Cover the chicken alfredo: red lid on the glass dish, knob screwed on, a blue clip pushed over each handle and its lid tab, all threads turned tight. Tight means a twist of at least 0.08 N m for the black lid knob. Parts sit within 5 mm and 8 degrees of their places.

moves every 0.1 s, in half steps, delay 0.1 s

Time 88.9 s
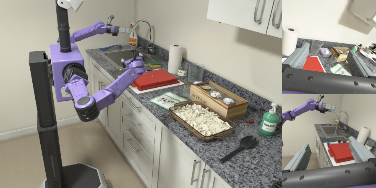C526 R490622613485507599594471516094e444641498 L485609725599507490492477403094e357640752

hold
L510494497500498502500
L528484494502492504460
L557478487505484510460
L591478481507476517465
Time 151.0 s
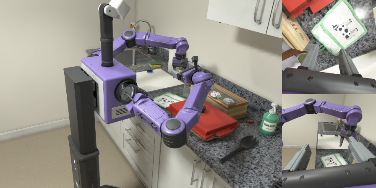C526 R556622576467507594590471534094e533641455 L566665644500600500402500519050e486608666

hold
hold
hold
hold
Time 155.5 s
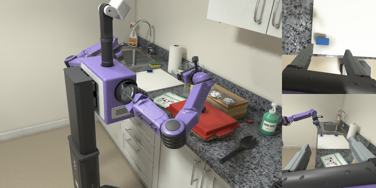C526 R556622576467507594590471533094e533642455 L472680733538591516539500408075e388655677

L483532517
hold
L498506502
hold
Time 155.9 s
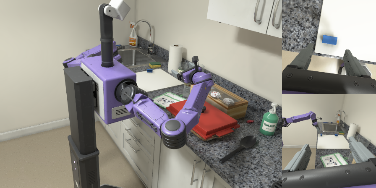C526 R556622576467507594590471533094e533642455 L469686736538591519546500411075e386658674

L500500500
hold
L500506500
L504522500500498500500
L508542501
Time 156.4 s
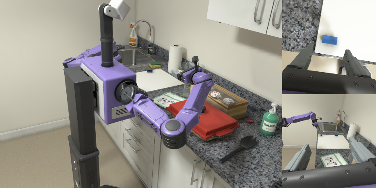C526 R556622576467507594590471533094e533642455 L469686736538591519546500411075e386658674

L510560503
L510566505
L510564503
L508552501
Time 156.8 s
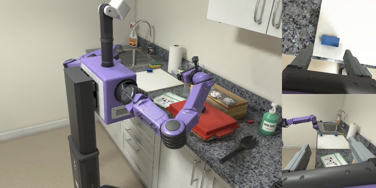C526 R556622576467507594590471533094e533642455 L471696736537591520547500412075e386660673

L506538502
L504524502
hold
hold
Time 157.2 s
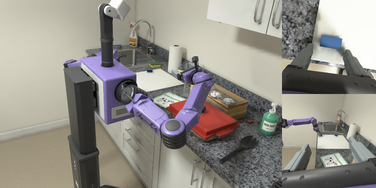C526 R556622576467507594590471533094e533642455 L472702737537591520547500412075e386661673

hold
L500500500502500500460
L500498500502500500460
L500500500500500500460
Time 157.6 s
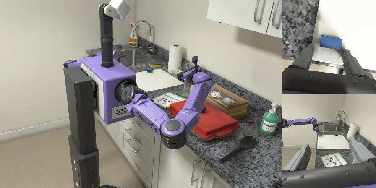C526 R556622576467507594590471533094e533642455 L472702737538591520547500412055e386661673

L500500500500500500460
L500500500500500500490
L500500500500500500490
L500500500500500500490
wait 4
L500480500
L500460498
L509440489
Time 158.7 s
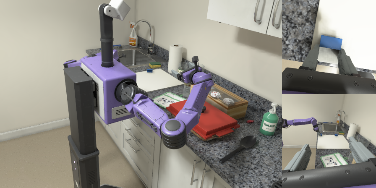C526 R556622576467507594590471533094e533642455 L472702737537590520547500412047e386661673

L520436474500504500500
L546442446500514500500
L570454420500524500500
L588468399500534500500
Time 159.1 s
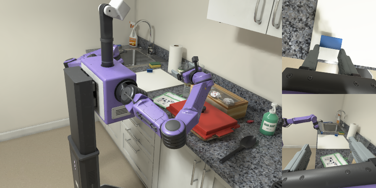C526 R556622576467507594590471533094e533642455 L475692733538590520545500411047e387658675

L596476390500540500500
L595484388498546500500
L595488388498548500500
L595492386498550500500
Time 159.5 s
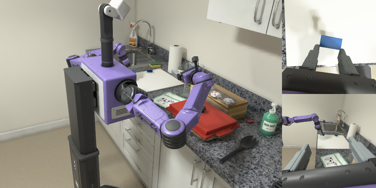C526 R556622576467507594590471533094e533642455 L490687716541591511525501403047e391654680

L597494386500550500500
L597494386500552498500
L595496386500552498500
L595498386498550498500
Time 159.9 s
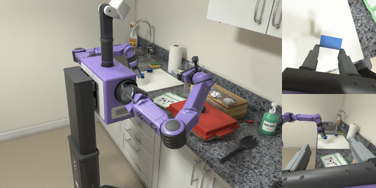C526 R556622576467507594590471533094e533642455 L508686695541591498492501400047e404637690

L593500386498550498500
L593502388498550498500
L595502388500550498500
L595504386500550498500
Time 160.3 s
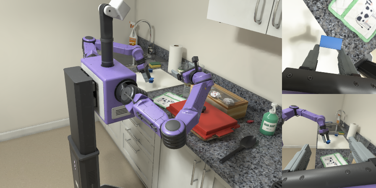C526 R556622576467507594590471533094e533642455 L522686678539591487467500405047e418623693

L595506386498550498500
L593508386498550498500
L593510388498550498500
L593512386500550498500
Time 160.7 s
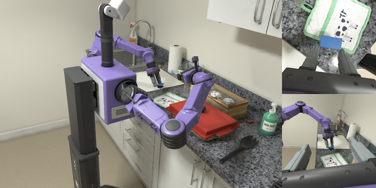C526 R556622576467507594590471533094e533642455 L537687660533591476442500419047e441614692

L593514386498550498500
L592520390498548498500
L586524397498544496500
L570528418500532496500
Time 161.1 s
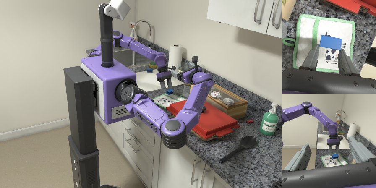C526 R556622576467507594590471533094e533642455 L552690641525591467421499439047e463614686

L549528440500520496500
L531526461
L520524474
L511516485
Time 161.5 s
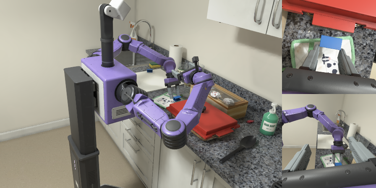C526 R556622576467507594590471533094e533642455 L562694629521591463413500451047e477619680

L506508494500500500500
L502502498
hold
hold
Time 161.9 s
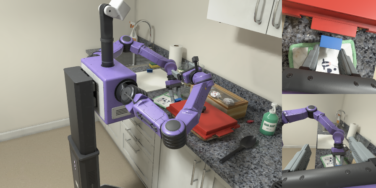C526 R556622576467507594590471533094e533642455 L564697627521591463413500451047e479620678

L500500498
L500500494
L501500490498502500500
L503498490
L503498490
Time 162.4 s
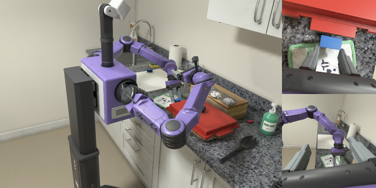C526 R556622576467507594590471533094e533642455 L564697626521591463412500452047e479620678

L503500492
L504500494
L504500494
L504500494
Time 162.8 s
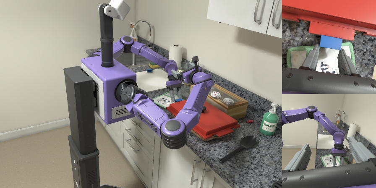C526 R556622576467507594590471533094e533642455 L564697625520590462412500452047e480620678

L505500492
L505500490
L507500487
L505500488
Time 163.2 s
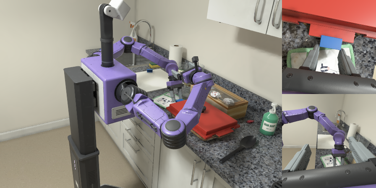C526 R556622576467507594590471533094e533642455 L565696623520590462412500452047e481620676

L505500488
L505500490
L507500489
L505500492
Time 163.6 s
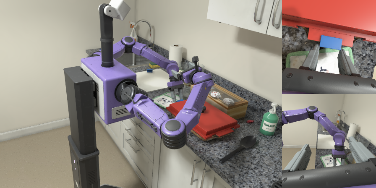C526 R556622576467507594590471533094e533642455 L566697621520590462412500452047e482620675

hold
hold
L502500498500500500515
hold
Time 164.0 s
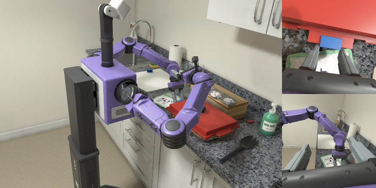C526 R556622576467507594590471534094e533642455 L567697620520590462412500452047e483621675

hold
hold
L498496500
L496480502
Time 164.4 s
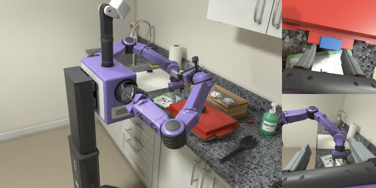C526 R556622576467507594590471533094e533642455 L567697620520590462412500452062e483621675

L495460508
L493442519500498498500e479464508
L491434533500494500513e469464515
L485436561500482500500e452462526
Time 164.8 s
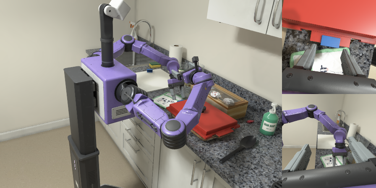C526 R556622576467507594590471533094e533642455 L566690622521590463413500451062e482618675

L479448590498470500500
L476462606498460498500
L474474606498454498500
L476480600498452498500
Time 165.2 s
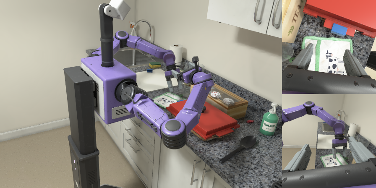C526 R556622576467507594590471533094e533642455 L563681636528590466422500437075e472613681

L480484596498450498500
L481486592498450498500
L481490592498450498500
L479492592498452498500
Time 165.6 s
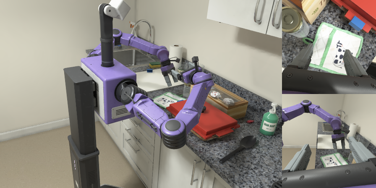C526 R556622576467507594590471533094e533642455 L559679652538589474444500417075e461611686

L479492594498452498500
L479494592500452498500
L479494592500450498500
L479494592500450498500e458488505
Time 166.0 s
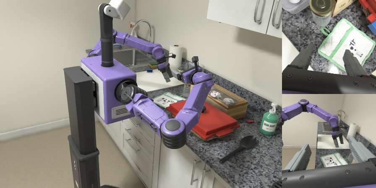C526 R556622576467507594590471533094e533642455 L556678668545588485469500405075e451610689

L479496592500450498500
L477496592500450496500
L477498592502450496500
L477498592502450496500
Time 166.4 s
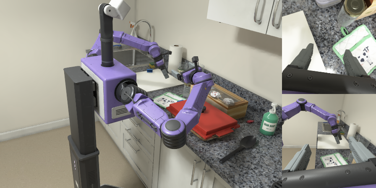C526 R556622576467507594590471533094e533641455 L552677685549587500501499400075e443608690

L477498594502452498500
L477498594502452498500
L475500592502452498500
L475500592502450498500
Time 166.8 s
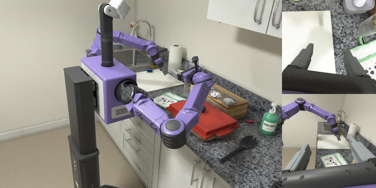C526 R556622576467507594590471533094e533641455 L548677699549586513526500403075e441608691

L475500592502450498500
L473502592502450498500
L473502592502450498500
L473502592502450498500
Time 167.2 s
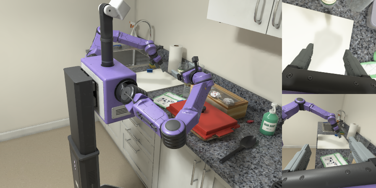C526 R556622576467507594590471533094e533641455 L544677715544586527552500415075e439608691

L473502592502450498500
L471504591504450498500
L473504590504450498500
L473506590504450498500
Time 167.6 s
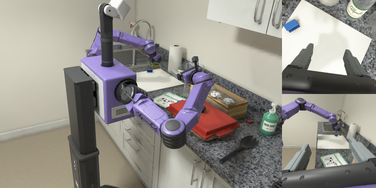C526 R556622576467507594590471533094e533641455 L539677730536585539575500434075e441608690

L471506591504452498500
L471508589504452500500
L471508589504452500500
L471510589504450500500
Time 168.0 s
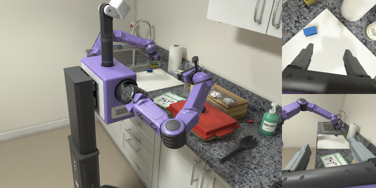C526 R556622576467507594590471533094e533641455 L535679745524584549590500457075e445609690

L471512589504450500500
L471516587504452500500
L471518585504454500500
L476520572502464500500
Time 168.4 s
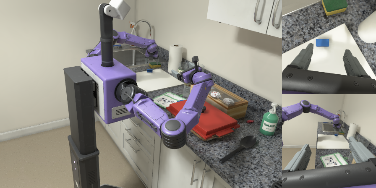C526 R556622576467507594590471533094e533641455 L530681760508583555599500485075e454612689

L481518560502474500500
L489514535502486500500
hold
L498502504
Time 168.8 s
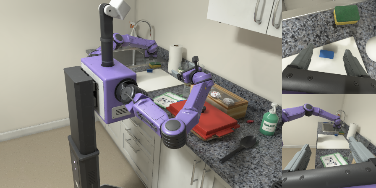C526 R556622576467507594590471533094e533641455 L526684770500582557600500500075e461619689

hold
hold
hold
L500514504
L501528508
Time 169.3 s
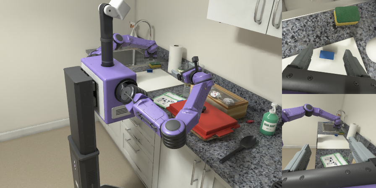C526 R556622576467507594590471533094e533641455 L526684770500582557600500500075e462619689

L501550514
L501562518
L501564518
L501558514
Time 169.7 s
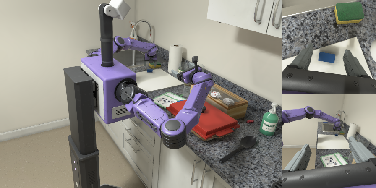C526 R556622576467507594590471533094e533641455 L527692772500582557600500500075e464624689

L501542510
L498528506
L498514504
hold
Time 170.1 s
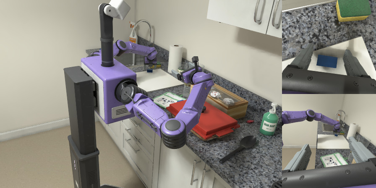C526 R556622576467507594590471533094e533641455 L527699774500582557600500500075e467630688

hold
hold
L500500500500500500460
L500500500500500500460
L500500500500500500460
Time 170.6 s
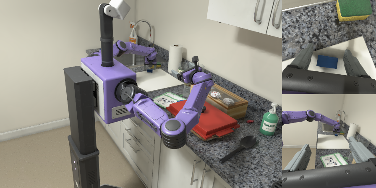C526 R556622576467507594590471533094e533641455 L527700774500582557600500500064e467631688

L500500500500500500490
L500500500500500500490
L500500500500500500490
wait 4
L500482500
L500462500
L500440500
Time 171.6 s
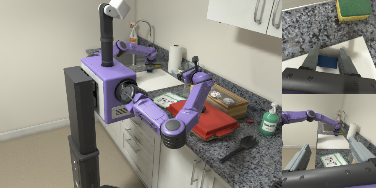C526 R556622576467507594590471533094e533641455 L527699774500582557600500500047e467631688

L498426500
L498406500
L500388500
L500374500
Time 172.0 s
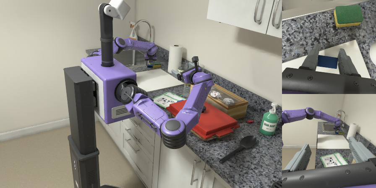C526 R556622576467507594590471533094e533641455 L527688774500582557600500500047e465625688

L500368500
L500368500
L500374498
L500396500
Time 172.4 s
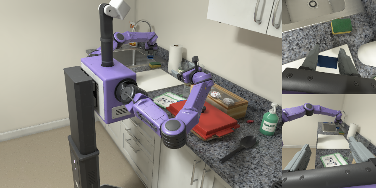C526 R556622576467507594590471533094e533641455 L527666774500582557600500500047e464616687

L500424500
L500458500
hold
hold
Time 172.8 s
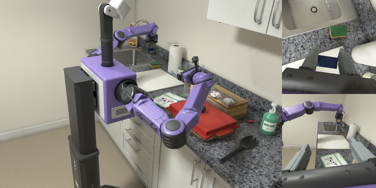C526 R556622576467507594590471533094e533641455 L527652774500582557600500500047e467613684

hold
hold
B499500496
B498500490
B497500481
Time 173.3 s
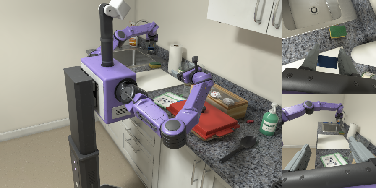C526 R556622576467507594590471533094e532641455 L527651774500582557600500500047e467612684

B495500473
R500500496 L502498498 B493500465
B492500458
L502496496 B491500452
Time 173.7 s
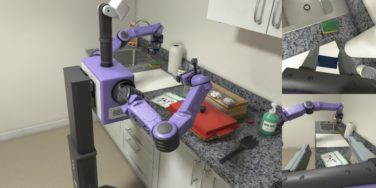C526 R555622567474507596592471527094e523641448 L540651767504582557600500492047e474613682

L502498498 B490501445
R500500498 B489501439
L502498498 B488501434
B487501430
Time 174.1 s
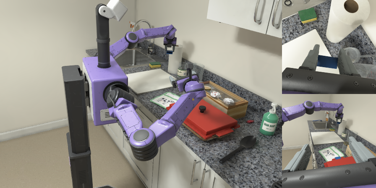C526 R551622549489507599595471512094e500642436 L568651749513582556597500477047e489613674

B486501425
B485501421
B484501418
L500500498 B484501415
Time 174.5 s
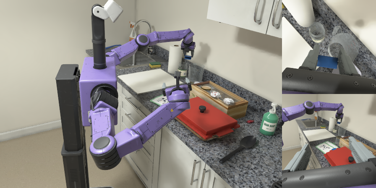C526 R541622525511507599595471492094e467642426 L600651717524582552590500457047e507613661

L500500498500502498500 B484501413
B483501412
B483501412
R498498500 B484501412
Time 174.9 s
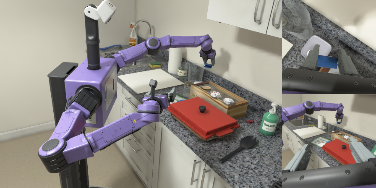C526 R523622501535507594591471469094e427642423 L627651672537582544577500436047e523612641

B484501413
B484501415
L500500502 B484501418
B485501421
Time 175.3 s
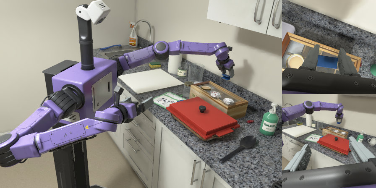C526 R499622482557507582580471447094e387642430 L643651622547582533558500418047e534612618

B486501425
B487501430
R502500502 B488501435
B489501441
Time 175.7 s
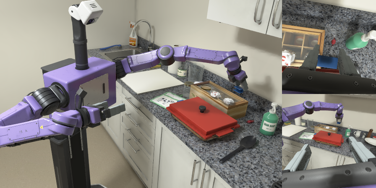C526 R474622470573507568566471431094e354642445 L645651576553582522539500408047e539612596

L500500502 B490501447
L500500504 B491501454
B492501461
R502500502 B494501468
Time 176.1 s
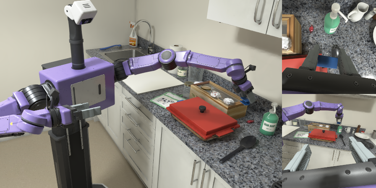C526 R456622466583507555555471421094e333642459 L641651543556582513524500403047e539612580

B495501476
L502500502 B497501483
R504500502 L502500504500498500500 B498501491
R502500502
